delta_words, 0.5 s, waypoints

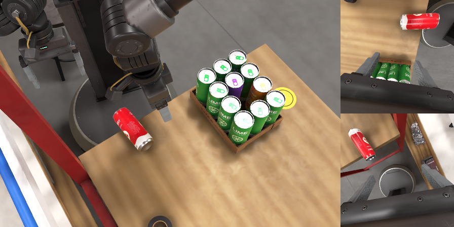R -313 771 488, 10 95 -31, -95 0 -32, 110. L -48 744 393, 15 99 -3, -39 9 92, 80. Camera 1754, -3 90 44, 100 3 0

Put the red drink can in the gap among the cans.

R right 0 L left 50 down 60 away 14 tipaway 1 cw 35 tipright 5
